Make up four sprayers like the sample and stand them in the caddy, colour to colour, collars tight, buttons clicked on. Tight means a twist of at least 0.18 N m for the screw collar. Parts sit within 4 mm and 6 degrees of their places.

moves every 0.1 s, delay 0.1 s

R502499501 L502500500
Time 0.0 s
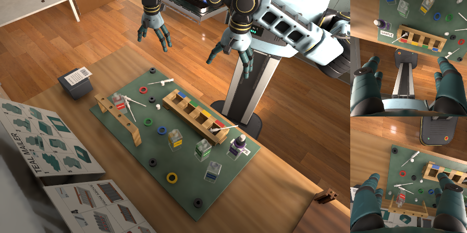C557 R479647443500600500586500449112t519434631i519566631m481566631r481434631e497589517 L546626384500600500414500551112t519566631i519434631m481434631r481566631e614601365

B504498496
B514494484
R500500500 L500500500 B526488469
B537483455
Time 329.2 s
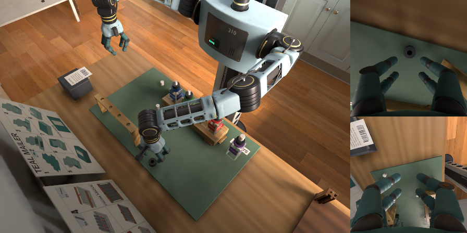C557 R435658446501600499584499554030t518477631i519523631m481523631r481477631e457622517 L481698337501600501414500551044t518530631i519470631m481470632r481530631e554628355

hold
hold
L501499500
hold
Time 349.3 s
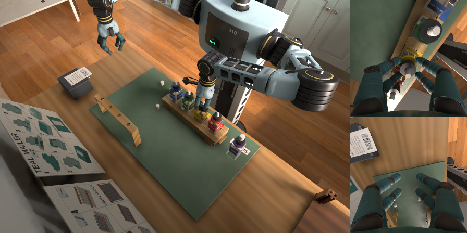C557 R432660448500600500584500554030t518477631i519523631m481523631r481477631e457623518 L530680384500600500513500599028t519522631i519478631m481478631r481522631e591606341

L501499500500429500500e499489505
L502500500500428500500
L502500500500428500500
L501500500499428500500
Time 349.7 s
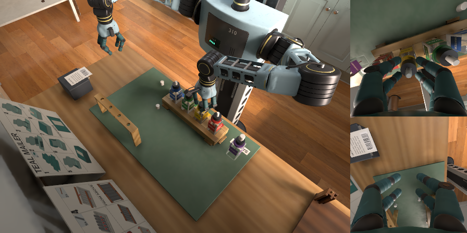C557 R432660448500600500584500554030t518477631i519523631m481523631r481477631e457623518 L530679384500600500439500579028t519522631i519478631m481478631r481522631e591603343

L501499500499428500500e499487506
L501499500500428500500
L501499501500429500500
L502500501500429500500e499486508
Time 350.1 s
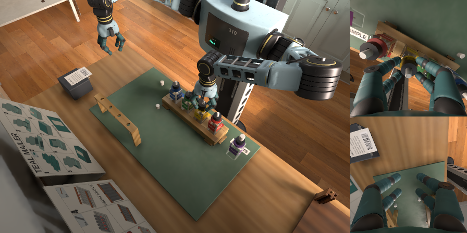C557 R432660448500600500584500554030t518477631i519523631m481523631r481477631e457623518 L530679384500600500401500513028t519522631i519478631m481478631r481522631e591599344

L501500500500430500500
L502500500500436500500
L501499500500446500500
L501499500500463500500
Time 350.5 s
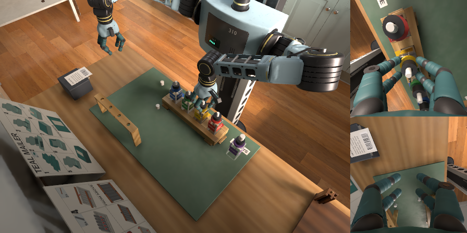C557 R432660448500600500584500554030t518477631i519523631m481523631r481477631e457623518 L530680384500600500418500442028t519522631i519478631m481478631r481522631e591595347

L501500500t500494500i500506500m500506500r500493500
Lt500497499i500503499m500503499r500497499
Lt500493498i500510497m500510497r500489497
Lt500495500i500505500m500505500r500494500
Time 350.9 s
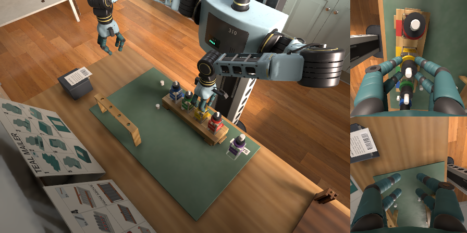C557 R432660448500600500584500554030t518477631i519523631m481523631r481477631e457623518 L530680384500600500435500424021t519518631i519481631m481481631r481518631e591594347

Lt500497501i500503501r500496501
Lt500497501i500502501m500502501r500498501
Lt500496500i500503500m500504500r500497500
Lt500496498i500505498m500505498r500494497
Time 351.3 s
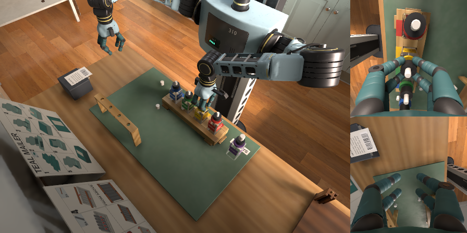C557 R432660448500600500584500554030t518477631i519523631m481523631r481477631e457623518 L530680384500600500435500424011t519513631i519486631m481486631r481513631e591594347

Lt500492496i500513494m500513494r500486494
Lt500487493i500520490m500521489r500479489
L501499500500502500500i500520490
L501499500500515500500i500518491m500519491r500482491
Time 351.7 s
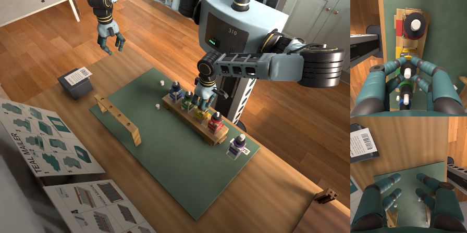C557 R432660448500600500584500554030t518477631i519523631m481523631r481477631e457623518 L530680384500600500434500425005t519510629i519489629m481489630r481510630e591594347

L502499500500530500500e500504497
L502500500500548500500t499490496
L502500500500561500500r500482491
L501500500500570500500
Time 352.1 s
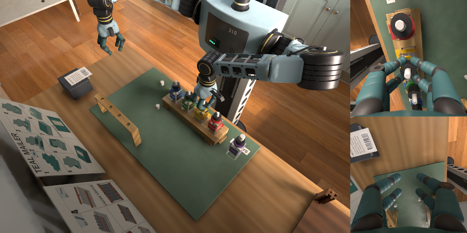C557 R432660448500600500584500554030t518477631i519523631m481523631r481477631e457623518 L530680384500600500409500458005t519510629i519489629m481489630r481510630e591596346

L501500500500573501500e500513493
L501500500500574501500
L502500501500574501500
L502500500500575500500
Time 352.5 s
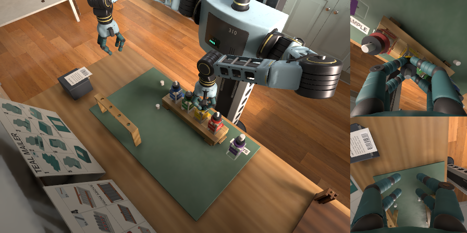C557 R432660448500600500584500554030t518477631i519523631m481523631r481477631e457623518 L530680384500600500404500527005t519510629i519489629m481489630r481510630e591600344

L502500500500575500500e500512495
L501500500500575500500
L501500500500574500500
L501500501500574500500e499511496
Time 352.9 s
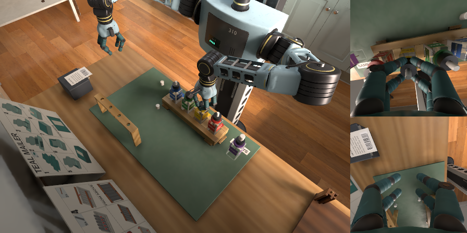C557 R432660448500600500584500554030t518477631i519523631m481523631r481477631e457623518 L530680384500600499463500593005t519510629i519490629m481489630r481510630e591604342

L501500500501575500500
L502500500501575500500
L502500500501573500500e501509497
L502500500500566500500
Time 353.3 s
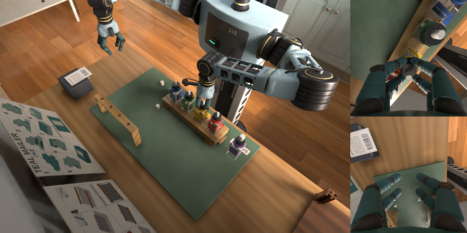C557 R432660448500600500584500554030t518477631i519523631m481523631r481477631e457623518 L530680384500600500542500591005t519510629i519490629m481489630r481510630e591608340

L501500500500557500500
L501500501500538500500
L501500500500521500500i500519491m500516492r500480490
Li500520490m500511494r500484491
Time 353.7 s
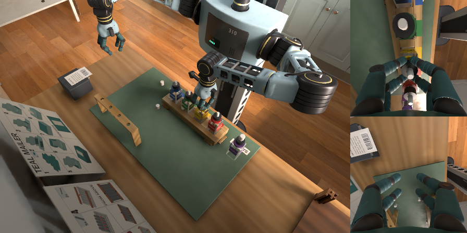C557 R432660448500600500584500554030t518477631i519523631m481523631r481477631e457623518 L530680384500600500580500560004t520508629i519489629m481494628r481508629e591610340

L502499500500503500500
hold
hold
Lt498490496i500520491m500514493r500482491
L501499500500506500500t498487494i500524488m500518490r500478488
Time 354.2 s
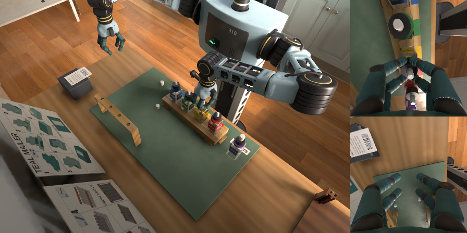C557 R432660448500600500584500554030t518477631i519523631m481523631r481477631e457623518 L530680384500600500582500558002t520508629i519489629m481494628r481508629e591610340

L501499500500516500500i500525487m500519489r500477487
L501499500500526500500t498487493m500520488r500476486
L502500501500532500500t498487493i500524486r500476486e499503499
L502499501500529500500i500524486r500476486
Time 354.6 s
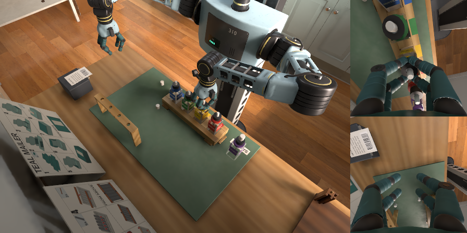C557 R432660448500600500584500554030t518477631i519523631m481523631r481477631e457623518 L530680384500600500592500539000t521504628i519491629m481498627r481507629e591611340

L502499501
L502499501500510500500
hold
hold
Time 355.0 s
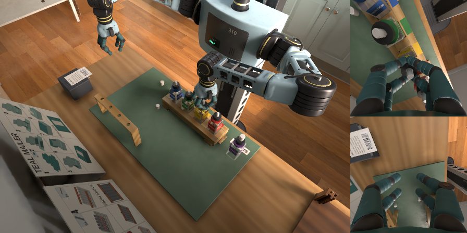C557 R432660448500600500584500554030t518477631i519523631m481523631r481477631e457623518 L530680384500600500597500524000t521502627i519491629m481499627r481507629e591611340

hold
L501499501500506500500
L501499501500512500500
L501499501500517500500
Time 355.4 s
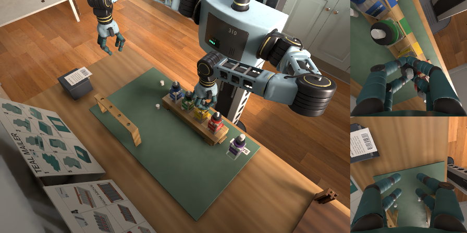C557 R432660448500600500584500554030t518477631i519523631m481523631r481477631e457623518 L530680384500600500598500519000t521502627i519491629m481499627r481507629e591611339

L502499500500518500500
L502499500500514500500
L502499501500509500500
L502499501
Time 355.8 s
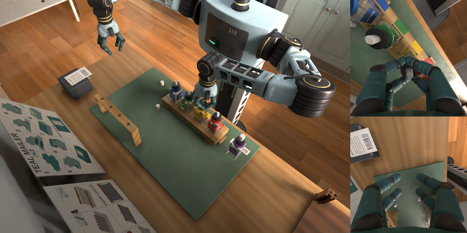C557 R432660448500600500584500554030t518477631i519523631m481523631r481477631e457623518 L530680384500600499600500505000t522500626i519490630m481502625r481508630e591612339

hold
hold
hold
hold
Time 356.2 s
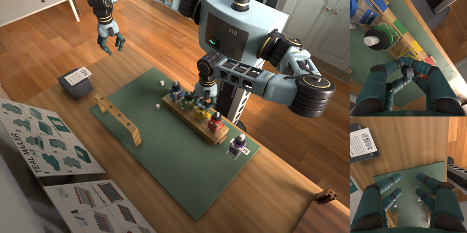C557 R432660448500600500584500554030t518477631i519523631m481523631r481477631e457623518 L530680384500600499600500503000t521498625i519490630m481503625r481509630e591612339

Lt498497498i500525486m500510493r500475485
Lt498505502i500515493m500500499r500485492
Lt498517505i500498499m500484505r500503499
Lt498523507i500488501m500475507r500513501
Lt498526507m500471507r500515501
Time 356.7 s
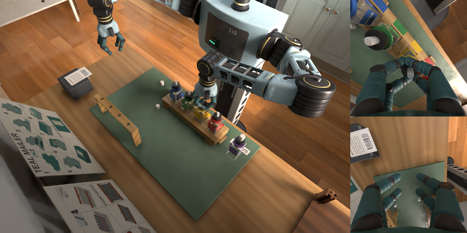C557 R432660448500600500584500554030t518477631i519523631m481523631r481477631e457623518 L530680384500600500600500504000t521500624i519486630m481503624r481513630e591612339

Lt498530507m500465508r500514501
Lt497532506m500461508r500506500
Lt497528504m500464506r500501500
Lt498510501m500494501
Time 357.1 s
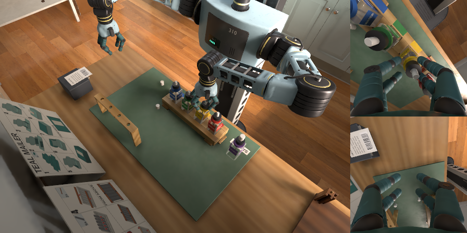C557 R432660448500600500584500554030t518477631i519523631m481523631r481477631e457623518 L530680384500600500600500503039t519532632i519478631m481469632r481525631e591612339

Lt500494500m500507500
Lt501488499m500511499
hold
hold
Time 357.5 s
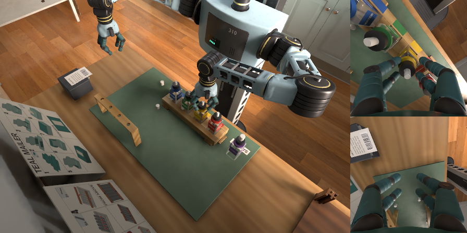C557 R432660448500600500584500554030t518477631i519523631m481523631r481477631e457623518 L530680384500600500600500502032t519525631i519477631m481475631r481523631e591612339

Lt500498500m500502500
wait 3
L501490500
L500478501500499500500e502489503
L497463506500497500500e499482506
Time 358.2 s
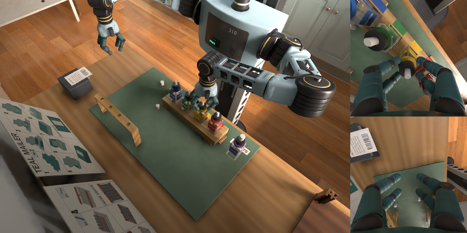C557 R432660448500600500584500554030t518477631i519523631m481523631r481477631e457623518 L530679384500600500600500502030t519523631i519477631m481477631r481523631e591611340

L491454513500495500500t500501500i500499500m500499500r500501500e491477510
L481455526500492500500e474475516
L471462539500490500500e459475522
L462477551501487500500i500499500e444478530
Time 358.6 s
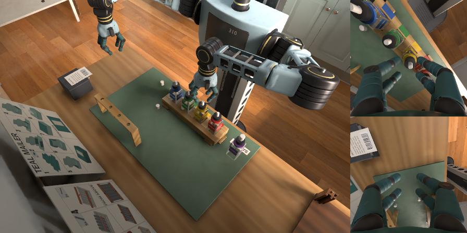C557 R432660448500600500584500554030t518477631i519523631m481523631r481477631e457623518 L526665388500600499600500508031t519524631i519477631m481476631r481524631e585603344

L456492559501486500500e437484536
L454507562501484500500e434491542
L453517563500484501500e435498546
L455525562500483501500e439505549
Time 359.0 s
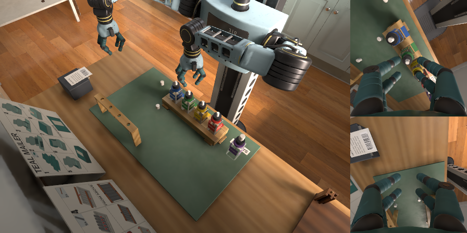C557 R432660448500600500584500554030t518477631i519523631m481523631r481477631e457623517 L512663406501600500597499524032t519524631i519476631m481476631r481524631e565599356

L456530561501484502500e443511552
L457535559501484502500e448517554
L458539557501486502500e454522555
L463541551501488502500
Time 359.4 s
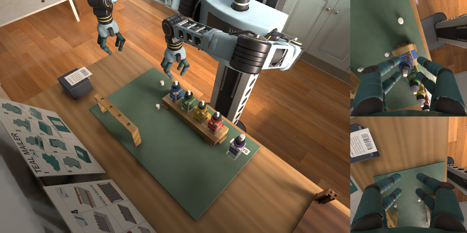C557 R432660448500600500584500554030t518477631i519523631m481523631r481477631e457623517 L498672425502600500592499540032t519524631i519476631m481476631r481524631e547603373

L469542543501491502500
L480545529500494502500
L489548516
L496545506
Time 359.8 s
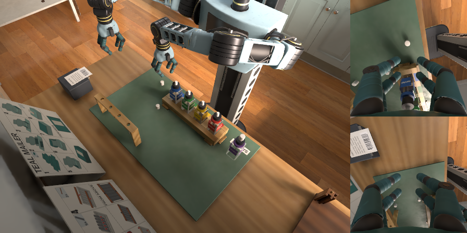C557 R432660448500600500584500554030t518477631i519523631m481523631r481477631e457623517 L488686438502600500587499549032t519524631i519476631m481476631r481524631e539611385

L500539502
L501526500e496516500
hold
hold
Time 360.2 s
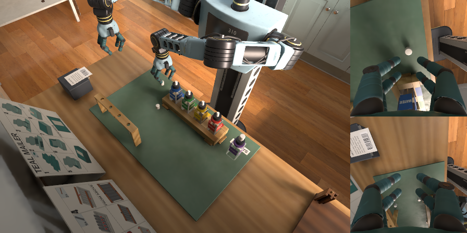C557 R432660448500600500584500554030t518477631i519523631m481523631r481477631e457623517 L487697438501600500587499550032t519524631i519476631m481476631r481524631e537616386

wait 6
L501500500
hold
hold
L501499500
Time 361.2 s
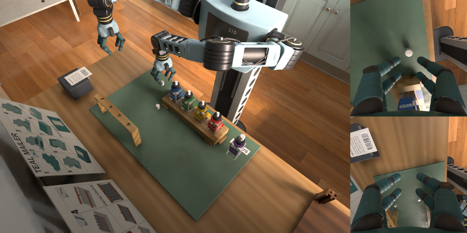C557 R432660448500600500584500554030t518477631i519523631m481523631r481477631e457623517 L487698438500600500587500550032t519524631i519476631m481476631r481524631e537617386

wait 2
L501509500e498511500
L501519501e498522497
L501526502e496530499
L501527502e497531499
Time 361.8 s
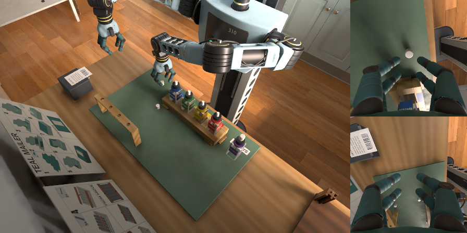C557 R432660448500600500584500554030t518477631i519523631m481523631r481477631e457623517 L487702439500600500587500550032t519524631i519476631m481476631r481524631e536622386

L501523501e499526498
L501516500e499520499
L502509500e501513497
hold
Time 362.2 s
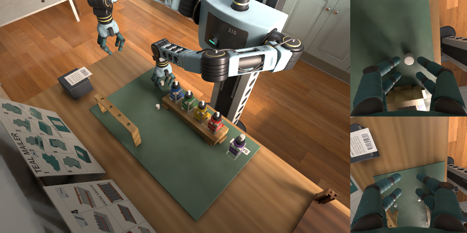C557 R432660448500600500584500554030t518477631i519523631m481523631r481477631e457623517 L487709439501600500587500550032t519524631i519476631m481476631r481524631e536629385

hold
Lt500494500i500506500m500506500r500494500
Lt500488500i500512500m500512500r500488500
Lt500488500i500512500m500512500r500488500
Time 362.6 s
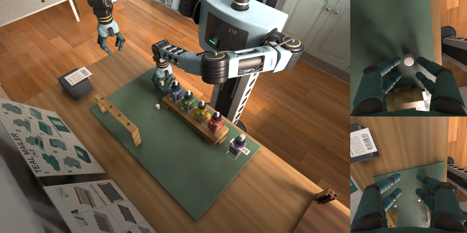C557 R432660448500600500584500554030t518477631i519523631m481523631r481477631e457623517 L487709439500600500587500550023t519519631i519480631m481480631r481520631e536630385

Lt500497499i500504499m500504499r500496499
Lt500496497i500508496m500506497r500494497
L501500500t500493496i500513494m500509495r500491495
Lt500492497
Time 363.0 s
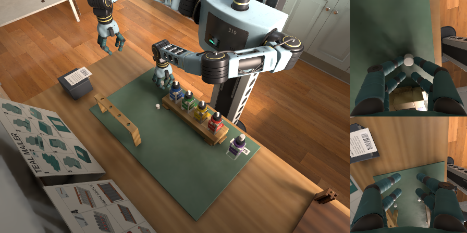C557 R432660448500600500584500554030t518477631i519523631m481523631r481477631e457623517 L487709439500600500587500550015t519516630i519484631m481489629r481511629e536630385

Lm500507497r500493497
Lr500497499
hold
Li500512496
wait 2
L501490500
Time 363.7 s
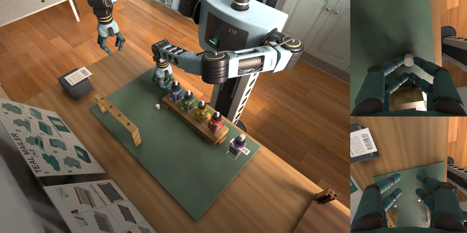C557 R432660448500600500584500554030t518477631i519523631m481523631r481477631e457623517 L487709439500600500587500550015t519515630i519484631m481494627r481507627e536630385

L501479500
L502462499
L503448497
L506436491500499500500
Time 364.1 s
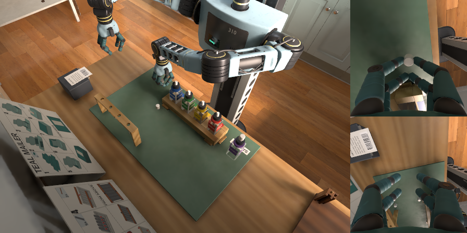C557 R432660448500600500584500554030t518477631i519523631m481523631r481477631e457623517 L487702439500600500587500550015t519515630i519485631m481494627r481507627e537625383

L510430484
L517431473
L523436463
L529447452
